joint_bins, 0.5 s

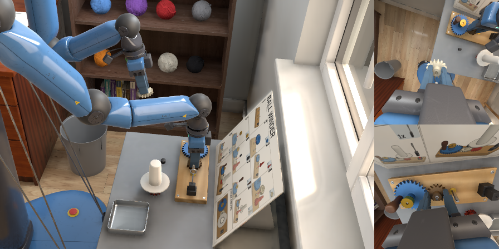R joints -20 27 57 0 -84 21, 560 -37 47, 0 0 -100, 0 -100 0, 34. L joints -16 -8 132 0 -111 16, 387 127 208, 22 -6 -97, -1 -100 6, 21. Torso joints 730. Base. Camera 466 -1114 1124, 4 76 -65, 100 -1 6

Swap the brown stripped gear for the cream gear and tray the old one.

128 127 133 128 124 128 0 128 128 128 128 128 128 1 128 128 128 128
